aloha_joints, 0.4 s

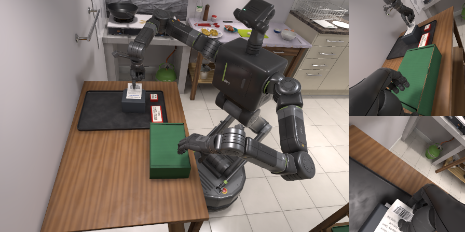R joints 128 65 -125 106 96 -95 162, 427 -383 99, 22 30 -93, -53 -76 -37, 8, tips 15 29 125, 15 61 126, 6 43 74, -10 40 66, -21 39 60. L joints 67 43 -42 96 95 -83 -37, 500 160 133, 5 -9 -99, -17 98 -10, 55, tips 15 -12 124, 21 -82 125, 4 -82 125, -12 -83 121, -28 -84 109. Torso joints 234. Base. Camera 934 473 801, -52 -53 -68, -77 63 10
[1.165, 0.756, -0.735, 1.669, 1.666, -1.443, -0.648, 0.57, 0.015, -0.012, 0.124, 0.021, -0.082, 0.125, 0.004, -0.082, 0.125, -0.012, -0.083, 0.121, -0.028, -0.084, 0.109, 2.230, 1.135, -2.189, 1.857, 1.670, -1.665, 2.826, 0.08, 0.015, 0.029, 0.125, 0.015, 0.061, 0.126, 0.006, 0.043, 0.074, -0.010, 0.040, 0.066, -0.021, 0.039, 0.060, 0.234, 0.000, 0.000, 0.000]

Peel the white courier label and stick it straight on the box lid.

[1.165, 0.756, -0.735, 1.669, 1.666, -1.443, -0.648, 0.58, 0.015, -0.011, 0.124, 0.021, -0.082, 0.125, 0.003, -0.082, 0.125, -0.012, -0.083, 0.121, -0.028, -0.084, 0.109, 2.238, 1.137, -2.183, 1.855, 1.676, -1.678, 2.823, 0.00, 0.015, 0.037, 0.125, 0.017, 0.051, 0.126, 0.006, 0.043, 0.073, -0.010, 0.040, 0.066, -0.021, 0.039, 0.060, 0.234, 0.000, 0.000, 0.000]
